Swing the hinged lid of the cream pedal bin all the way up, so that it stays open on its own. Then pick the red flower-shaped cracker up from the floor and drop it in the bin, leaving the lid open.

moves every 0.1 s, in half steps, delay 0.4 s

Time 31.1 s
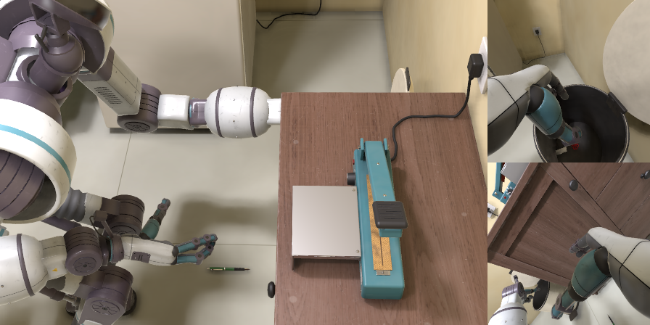C550 R452823475557521579576524439119t521486652i530630654m506630655e293792413 L552870589544589496490500400047t523488653i522397654m509445592e411828577

L460470485
L475482491
L489492495
hold
L500500500
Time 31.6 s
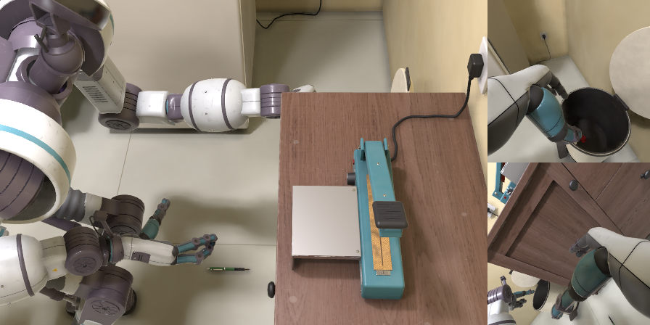C550 R452823475557521579576524439119t521486652i530630654m506630655e293792413 L537856584545589496490500400050t521490653i521394655m509445592e398828579

hold
hold
hold
hold
hold
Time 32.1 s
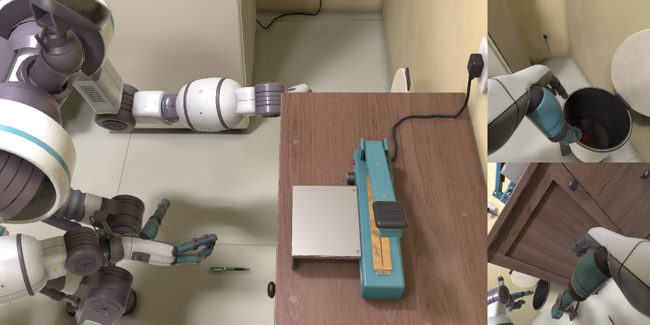C550 R452823475557521579576524439119t521486652i530630654m506630655e293792414 L536855583544590496490500400050t521490653i521394655m509445592e397828579

hold
hold
hold
hold
hold
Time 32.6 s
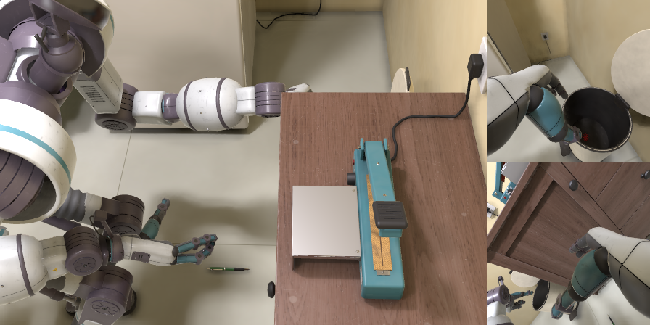C550 R452823475557521579576524439119t521486652i530630654m506630655e293792414 L536855583544590496490500400050t521490653i521394655m509445592e397828579

done
